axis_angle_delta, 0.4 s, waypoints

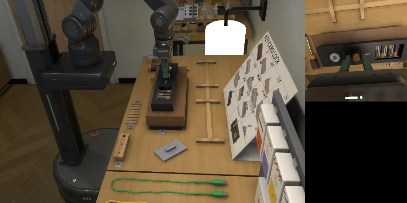R 461 -187 124, 0 0 -100, 0 -100 0, 35. Camera 584 -1263 721, -14 81 -56, 99 12 -8

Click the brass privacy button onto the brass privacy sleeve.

position: 0.0 -0.1 -1.1; rotation: -0.93 -0.31 -0.20 0.4; gripper: 3.6
